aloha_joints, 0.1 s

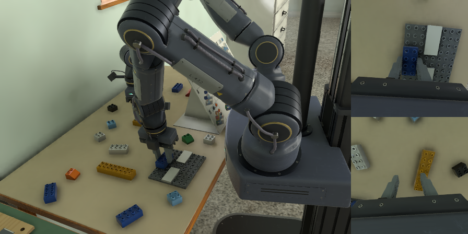R joints -2 47 10 94 -37 49 35, 502 -138 80, 0 0 -100, 0 -100 0, 48. L joints -3 48 14 117 -43 28 -53, 371 58 32, -5 -19 -98, -96 28 0, 30. Torso joints 475. Base. Camera 141 846 639, 20 -85 -49, -98 -18 -7
[-0.050, 0.830, 0.243, 2.049, -0.745, 0.483, -0.919, 0.28, -0.033, 0.814, 0.169, 1.636, -0.643, 0.864, 0.619, 0.43, 0.475, 0.000, 0.000, 0.000]

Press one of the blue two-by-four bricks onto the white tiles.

[-0.043, 0.836, 0.239, 2.046, -0.750, 0.477, -0.924, 0.00, -0.033, 0.814, 0.170, 1.635, -0.642, 0.864, 0.619, 0.43, 0.475, 0.000, 0.000, 0.000]
